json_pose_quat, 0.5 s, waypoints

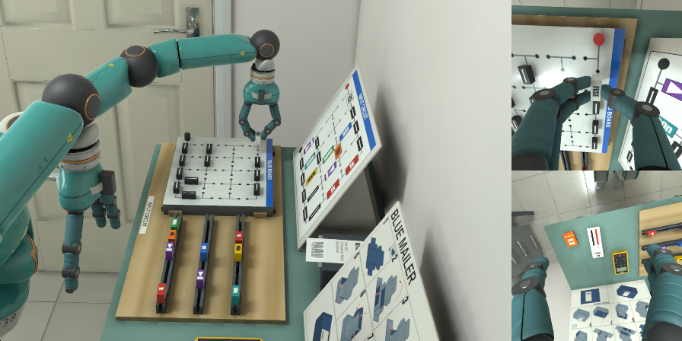R 372 -146 305, 0 0 -100, 0 100 0, 126, tips 0 -75 146, 12 74 147, -12 74 147. L 498 630 96, -4 -2 -100, 99 13 -4, 8, tips 0 12 145, 12 -14 146, -12 -13 147. Base. Camera 730 -906 931, -13 84 -52, 99 16 2
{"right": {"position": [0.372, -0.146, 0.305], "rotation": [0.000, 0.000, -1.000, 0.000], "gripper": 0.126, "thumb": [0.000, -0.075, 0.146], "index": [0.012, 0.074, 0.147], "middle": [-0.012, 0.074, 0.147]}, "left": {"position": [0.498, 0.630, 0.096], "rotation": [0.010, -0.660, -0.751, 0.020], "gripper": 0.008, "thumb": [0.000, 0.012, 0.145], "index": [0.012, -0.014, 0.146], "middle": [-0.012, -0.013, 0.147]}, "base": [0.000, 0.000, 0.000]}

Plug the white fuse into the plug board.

{"right": {"position": [0.372, -0.146, 0.304]}, "left": {"position": [0.498, 0.630, 0.064], "rotation": [0.008, -0.661, -0.750, 0.019], "gripper": 0.000, "thumb": [0.000, -0.006, 0.136], "index": [0.012, 0.000, 0.140], "middle": [-0.012, 0.002, 0.140]}}
